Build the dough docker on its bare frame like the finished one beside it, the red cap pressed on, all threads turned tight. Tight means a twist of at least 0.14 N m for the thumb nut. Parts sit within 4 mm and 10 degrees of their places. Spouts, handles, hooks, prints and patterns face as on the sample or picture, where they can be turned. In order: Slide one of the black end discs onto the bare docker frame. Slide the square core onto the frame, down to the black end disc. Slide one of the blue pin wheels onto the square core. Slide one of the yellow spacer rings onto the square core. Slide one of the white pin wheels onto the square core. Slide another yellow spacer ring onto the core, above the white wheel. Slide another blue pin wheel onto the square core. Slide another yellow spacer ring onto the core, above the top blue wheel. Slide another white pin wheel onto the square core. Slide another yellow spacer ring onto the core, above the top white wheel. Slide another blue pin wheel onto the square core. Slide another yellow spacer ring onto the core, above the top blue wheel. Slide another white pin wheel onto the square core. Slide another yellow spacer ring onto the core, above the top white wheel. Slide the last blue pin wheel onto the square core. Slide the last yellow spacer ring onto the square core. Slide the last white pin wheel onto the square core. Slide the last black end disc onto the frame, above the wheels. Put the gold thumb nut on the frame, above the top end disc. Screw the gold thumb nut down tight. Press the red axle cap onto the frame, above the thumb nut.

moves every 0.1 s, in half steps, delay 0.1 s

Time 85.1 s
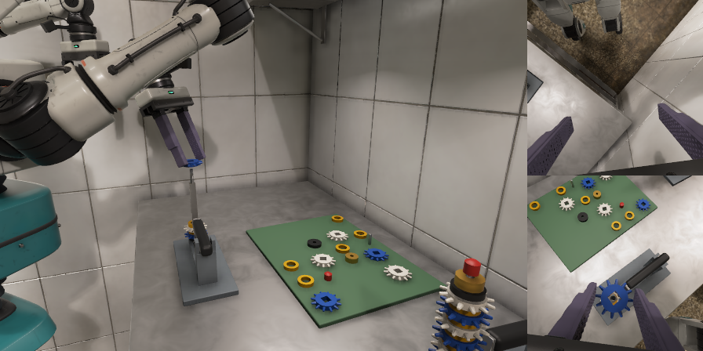C517 R458547434538591482456500410056e483474392 L381520482500600500408500539128e309472474

R500542500
R500548500
R499542502
R499532502
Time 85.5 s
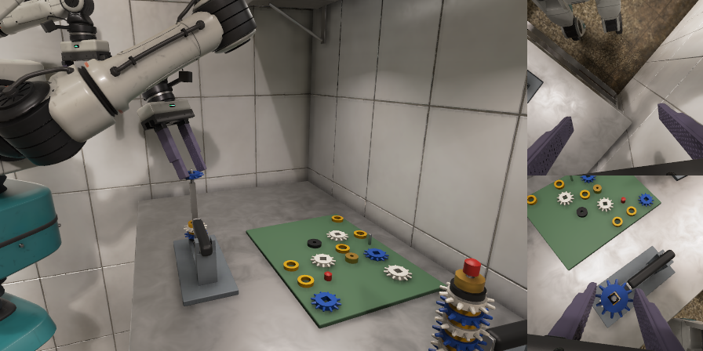C517 R458555434538591482457500410056e484477394 L381520482500600500408500539128e309472474

R500520500
R500510500
hold
hold
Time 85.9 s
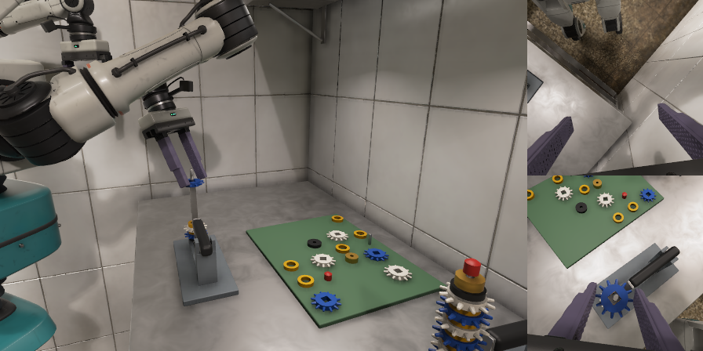C517 R458559435538591482457500410056e485479396 L381520482500600500408500539128e309472474

R500520500e499502504
R501542498e500512511
R500560500e502524518
R500572500e502530522
